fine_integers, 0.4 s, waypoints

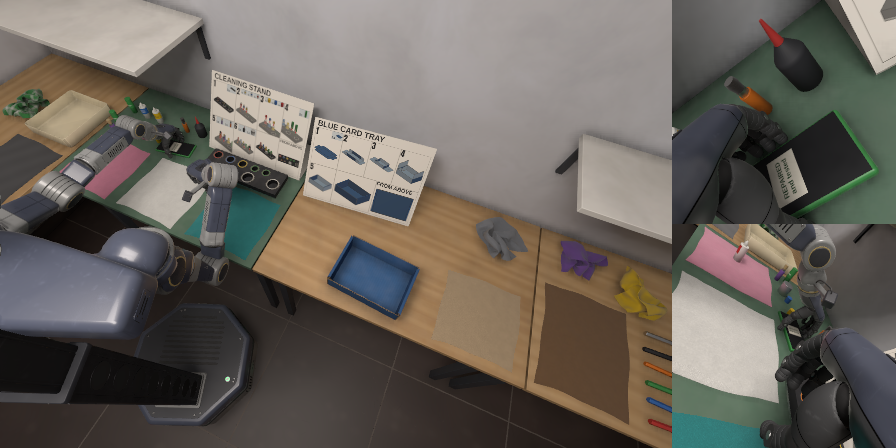R 466 -152 142, 16 19 -97, 63 74 24, 39, tips 15 20 124, 21 74 126, 4 74 126, -13 75 122, -27 76 109. L 749 64 14, 2 0 -100, -98 20 -2, 78, tips 15 1 124, 21 -92 125, 4 -92 125, -13 -93 122, -27 -91 109. Base. Camera -165 -575 1004, 50 -3 -86, 2 -100 5
46603,-15223,14165,10463,28527,3524,3946,1470,1970,12436,2106,7422,12559,374,7410,12554,-1285,7478,12153,-2708,7632,10945,74854,6427,1403,-19733,24266,-160,7789,1527,75,12418,2091,-9187,12538,399,-9241,12497,-1256,-9332,12178,-2733,-9095,10859,0,0,0

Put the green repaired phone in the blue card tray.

46646,-15209,14152,10463,28528,3513,3968,1481,1945,12437,2107,7350,12559,376,7418,12551,-1281,7447,12150,-2716,7614,10944,74914,6474,1313,-19706,24246,-199,5580,1527,-692,12391,2093,-8986,12532,401,-8817,12501,-1254,-8575,12177,-2725,-8376,10934,1,-9,0
